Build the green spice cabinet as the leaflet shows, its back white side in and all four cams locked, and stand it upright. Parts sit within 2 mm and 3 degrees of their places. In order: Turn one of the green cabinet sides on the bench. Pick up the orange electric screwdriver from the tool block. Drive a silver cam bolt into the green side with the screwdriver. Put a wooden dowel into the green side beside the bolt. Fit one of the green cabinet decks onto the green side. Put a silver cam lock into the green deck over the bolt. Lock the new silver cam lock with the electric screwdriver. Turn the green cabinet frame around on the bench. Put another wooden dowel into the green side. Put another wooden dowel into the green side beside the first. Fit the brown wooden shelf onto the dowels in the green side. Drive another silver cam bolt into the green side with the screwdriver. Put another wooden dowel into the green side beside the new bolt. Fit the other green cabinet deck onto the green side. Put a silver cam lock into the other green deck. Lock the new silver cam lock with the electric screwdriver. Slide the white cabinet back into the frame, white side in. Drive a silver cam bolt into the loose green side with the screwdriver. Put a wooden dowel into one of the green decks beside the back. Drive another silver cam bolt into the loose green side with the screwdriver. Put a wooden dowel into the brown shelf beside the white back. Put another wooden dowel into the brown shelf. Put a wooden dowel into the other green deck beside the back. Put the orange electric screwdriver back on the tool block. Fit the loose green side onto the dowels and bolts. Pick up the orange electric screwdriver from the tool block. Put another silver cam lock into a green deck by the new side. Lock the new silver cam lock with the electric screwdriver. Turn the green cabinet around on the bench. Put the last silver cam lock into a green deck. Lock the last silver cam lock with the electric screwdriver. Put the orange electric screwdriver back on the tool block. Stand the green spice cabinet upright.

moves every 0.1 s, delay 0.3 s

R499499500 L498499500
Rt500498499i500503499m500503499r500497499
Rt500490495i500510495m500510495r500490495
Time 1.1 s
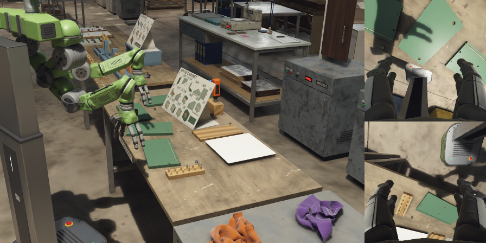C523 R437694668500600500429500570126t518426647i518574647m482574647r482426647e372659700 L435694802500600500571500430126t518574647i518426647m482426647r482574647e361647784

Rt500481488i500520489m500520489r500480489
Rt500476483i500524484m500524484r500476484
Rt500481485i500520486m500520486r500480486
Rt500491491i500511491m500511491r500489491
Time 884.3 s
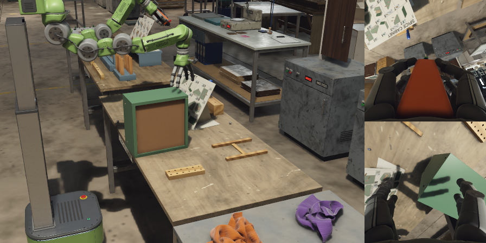C523 R496659775499600500445499417126t519429647i518571647m482572647r482429647e420607767 L468601909567570524491476597035t519526646i518476646m482475646r482526646e375613876

R462497539499517500500t500505500i500489500m500489500r500511500 Li502543476m502543477r502456476
R460499540500518500500t500505500i500489500m500489500r500511500 Li502543476m502543477r502456476
R458503539500519501500t500506500i500488500m500489500r500511500 Li502543476m502543477r502456476
R457507536499519501500t500507500i500488495m500489496r500511495 Li502543476m502543477r502456476
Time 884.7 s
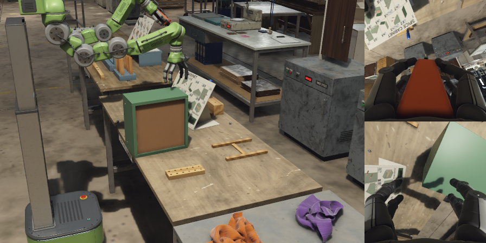C523 R486658786500600499431499428100t519441647i518557647m482557647r482443647e413613772 L468601909567570524491476597035t519526646i518476646m482475646r482526646e375613876

R456511533499518501500t500508500i500488490m500489491r500511491 Li502543476m502543477r502456476
R455516532500517501500t500509499i500488485m500488485r500512485 Li502543476m502543477r502456476
R456520529500517501500t500509495i500489488m500489487r500511488 Li502543476m502543477r502456476
R456523527500517501500t500509491i500490493m500489492r500511492 Li502543476m502543477r502456476
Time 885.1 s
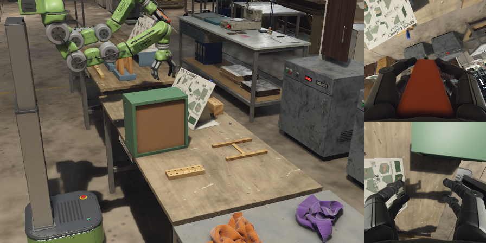C523 R468660803500600498413500450077t519449647i518542644m482543645r482458644e401621779 L468601909567570524491476597035t519526646i518476646m482475646r482526646e375613876

R457527524500516500500t500509489i500490498m500489498r500510498 Li502543476m502543477r502456476
R458531521500515500500t500512489i500495500m500495500r500506500 Li502543476m502543477r502456476
R459534519501515501500t500510492i500495500m500495500r500505500 Li502543476m502543477r502456476
R460536518501514501500t500509496i500496500m500496500r500504500 Li502543476m502543477r502456476
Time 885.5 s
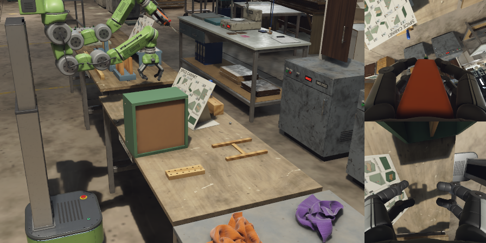C523 R450669816500600498403500474051t519461640i518528631m482528631r482472631e387632782 L468601909567570524491476597035t519526646i518476646m482475646r482526646e375613876

R461537515500513501500t500508499 Li502543476m502543477r502456476
R462538513500513500500t500506500 Li502543476m502543477r502456476
R463539512500513500500t500504500 Li502543476m502543477r502456476
R464540511501513500500t500500499i500497499m500497499r500503499 Li502543476m502543477r502456476
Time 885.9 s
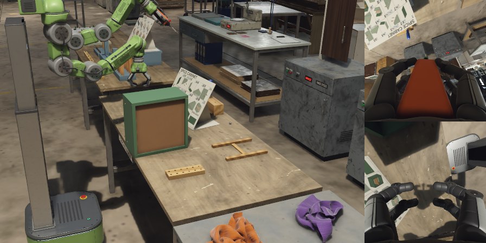C523 R432685825500600499400500496032t519474631i518521631m482522631r482478631e375647782 L468601909568570524491476597035t519526646i518476646m482475646r482526646e375613876

R465541510501513500500t500503497i500492496m500492496r500508496 Li502543476m502543477r502456476
R465542509501513501500t500501499i500498499m500498499r500502499 Li502543476m502543477r502456476
R465543507501513501500t500501501i500503501m500502501r500498501 Li502543476m502543477r502456476
R466543506501513500500 Li502543476m502543477r502456476
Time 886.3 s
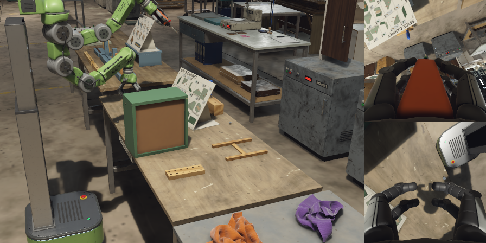C523 R417702830501600499401501516025t519478630i518519630m482519630r482481630e365662780 L468601909568570524491476597035t519526646i518476646m482475646r482526646e375613876

R468541506500512500500 Li502543476m502543477r502456476
R473535505500510500500 Li502543476m502543477r502456476
R481525503501507500500r500499500 Li502543476m502543477r502456476
R488515500501505500500 Li502543476m502543477r502456476
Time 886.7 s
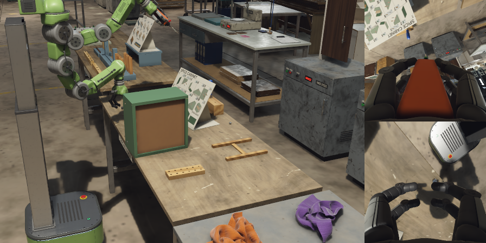C523 R402722834500600499406500534024t519480631i518519630m482519630r482481630e355671775 L468601909568570524491476597035t519526646i518476646m482475646r482526646e376613876

R494506499 Li502543476m502543477r502456476
Li502543476m502543477r502456476
R499499499 Li502543476m502543477r502456476
Li502543476m502543477r502456476
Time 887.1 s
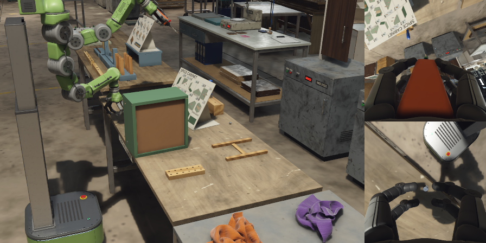C523 R395731836500600499410501543025t519480631i518520630m482519631r482480631e351673772 L468601909568570524491476597035t519526646i518476646m482475646r482526646e376613876

Li502543476m502543477r502456476
Li502543476m502543477r502456476
R501499499 Li502543476m502543477r502456476
R502500499 Li502543476m502543477r502456476
Li502543476m502543477r502456476
Li502543476m502543477r502456476
Li502543476m502543477r502456476
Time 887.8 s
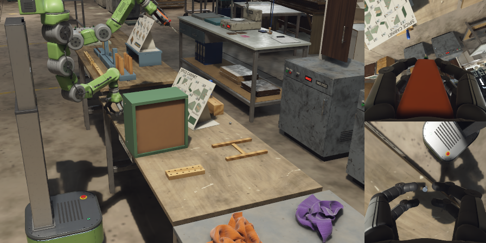C523 R395731836500600499410500543025t519480631i518520630m482519631r482480631e351673772 L468601909568570524491476597035t519526646i518476646m482475646r482526646e376613876

Li502543476m502543477r502456476
Li502543476m502543477r502456476
Li502543476m502543477r502456476
Li502543476m502543477r502456476
Li502543476m502543477r502456476
Li502543476m502543477r502456476
R499499499 Li502543476m502543477r502456476
Li502543476m502543477r502456476
R499501499500499500500 Li502543476m502543477r502456476
R499506498500496500500 Li502543476m502543477r502456476
R500511498501493500500 Li502543476m502543477r502456476
R499517498501491500500 Li502543476m502543477r502456476
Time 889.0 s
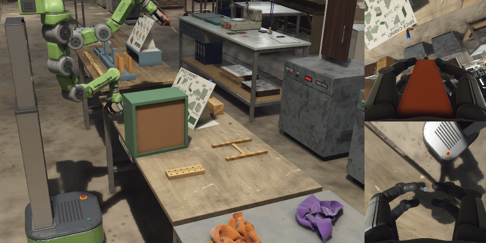C523 R395732836500600499410500543025t519480631i518520630m482519631r482480631e351673772 L468601909568570524491476597035t519526646i518476646m482475646r482526646e376613876

R499519499501492500500 Li502543476m502543477r502456476
R499516499500495500500 Li502543476m502543477r502456476
R499511499 Li502543476m502543477r502456476
R499509499 Li502543476m502543477r502456476
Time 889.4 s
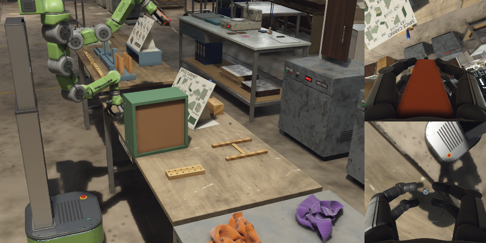C523 R395737835500600500406500535025t519480631i518520630m482519631r482480631e351673772 L468601909568570524491476597035t519526646i518476646m482475646r482526646e376613876

R499506499 Li502543476m502543477r502456476
Li502543476m502543477r502456476
Li502543476m502543477r502456476
Li502543476m502543477r502456476
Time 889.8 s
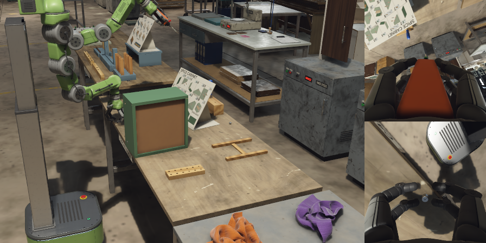C523 R395743835500600500405500530025t519480631i518520630m482519631r482480631e351674772 L468601909568570524491476597035t519526646i518476646m482475646r482526646e376613876

Li502543476m502543477r502456476
Li502543476m502543477r502456476
Li502543476m502543477r502456476
Li502543476m502543477r502456476
Li502543476m502543477r502456476
Li502543476m502543477r502456476
Li502543476m502543477r502456476
Li502543476m502543477r502456476
R500500500 Li502543476m502543477r502456476
Li502543476m502543477r502456476
R500500500t500506500i500495500m500495500r500505500 Li502543476m502543477r502456476
Li502543476m502543477r502456476
R499500499i500495500m500495500r500505500 Li502543476m502543477r502456476
